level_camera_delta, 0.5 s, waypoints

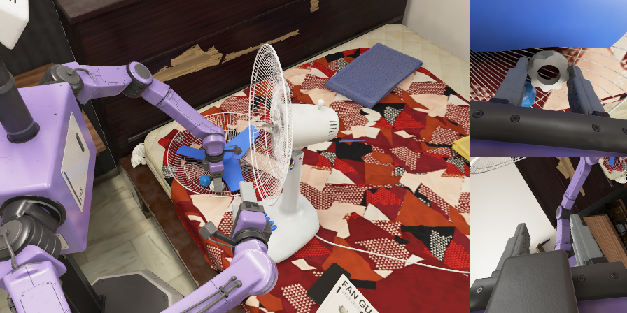R -33 798 609, -10 21 97, -30 93 -23, 56. L -149 1332 1093, -2 99 -17, 16 -16 -97, 53. Base. Camera 1361, -4 73 68, 100 6 0

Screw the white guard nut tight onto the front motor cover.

R500500500 L508433504502496491497
